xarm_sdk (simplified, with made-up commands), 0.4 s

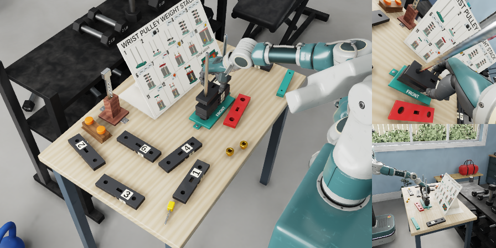R 576 -497 119, 1 -10 -99, 100 1 1, 40, tips 15 17 125, 24 72 125, 6 72 126, -10 43 56, -22 42 51. Base. Camera 52 427 1108, 38 -55 -75, -82 -57 0
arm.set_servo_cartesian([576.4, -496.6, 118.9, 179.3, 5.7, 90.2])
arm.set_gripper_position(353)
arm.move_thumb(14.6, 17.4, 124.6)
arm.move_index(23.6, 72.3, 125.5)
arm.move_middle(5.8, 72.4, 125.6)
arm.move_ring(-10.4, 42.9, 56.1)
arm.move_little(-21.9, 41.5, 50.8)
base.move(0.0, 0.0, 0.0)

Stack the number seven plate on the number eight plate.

arm.set_servo_cartesian([576.0, -496.7, 95.0, 179.2, 5.9, 90.2])
arm.set_gripper_position(224)
arm.move_thumb(17.9, 52.9, 114.3)
arm.move_index(21.4, 55.0, 120.3)
arm.move_middle(5.4, 55.8, 119.4)
arm.move_ring(-10.5, 43.2, 56.0)
arm.move_little(-21.5, 41.5, 50.7)
